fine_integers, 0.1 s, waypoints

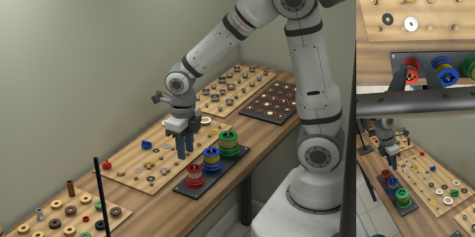R 407 96 95, 0 1 -100, 0 -100 -1, 31. Camera -362 1234 994, 49 -71 -50, -84 -53 -7
40655,9637,9482,-31354,6,-61,3134

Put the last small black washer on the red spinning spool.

48817,5871,7846,-31364,-924,-132,3134
